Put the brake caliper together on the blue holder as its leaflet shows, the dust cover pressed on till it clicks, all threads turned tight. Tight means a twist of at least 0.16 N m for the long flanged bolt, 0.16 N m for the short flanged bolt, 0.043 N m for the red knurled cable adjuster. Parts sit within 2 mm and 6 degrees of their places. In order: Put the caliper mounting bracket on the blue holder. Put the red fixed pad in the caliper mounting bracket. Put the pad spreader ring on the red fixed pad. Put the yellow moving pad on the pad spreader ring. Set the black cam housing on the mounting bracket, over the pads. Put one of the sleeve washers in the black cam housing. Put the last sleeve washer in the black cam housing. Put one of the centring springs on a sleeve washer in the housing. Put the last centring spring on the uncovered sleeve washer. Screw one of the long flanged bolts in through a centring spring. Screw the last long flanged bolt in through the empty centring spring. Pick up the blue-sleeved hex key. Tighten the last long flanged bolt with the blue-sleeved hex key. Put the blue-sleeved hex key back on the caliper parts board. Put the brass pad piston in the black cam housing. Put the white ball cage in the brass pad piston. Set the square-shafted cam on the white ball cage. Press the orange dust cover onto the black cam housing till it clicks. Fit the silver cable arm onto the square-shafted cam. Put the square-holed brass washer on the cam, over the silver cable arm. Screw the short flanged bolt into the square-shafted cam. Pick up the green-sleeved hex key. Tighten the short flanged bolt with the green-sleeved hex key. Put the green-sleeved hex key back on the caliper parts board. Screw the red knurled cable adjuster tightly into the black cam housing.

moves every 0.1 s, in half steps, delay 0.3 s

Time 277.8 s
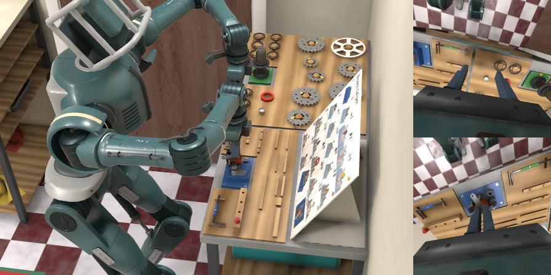C542 R501837611502600500537500593006e475770541 L505831670500600499519501598061e478781740

R498516500500606502500
R498510498500568502500
R498502498500526502510
R498502498498506502506
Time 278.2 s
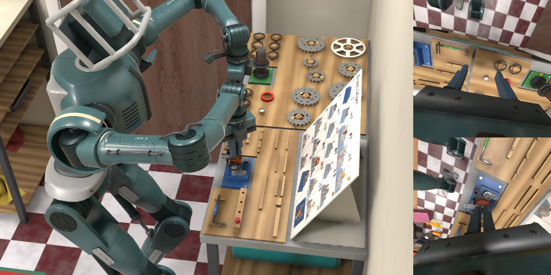C542 R500837611501600500594499535007e474768542 L505831670500600499519501598061e478781740

hold
R500500500500502500500
R500498500
R500488500
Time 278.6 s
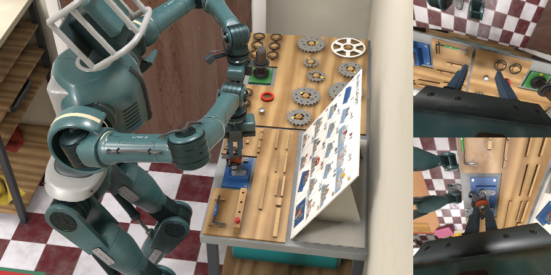C542 R500837611501600500600500506013e474767542 L505831670500600499519501598061e478781740

R500480502
R500486500
hold
hold
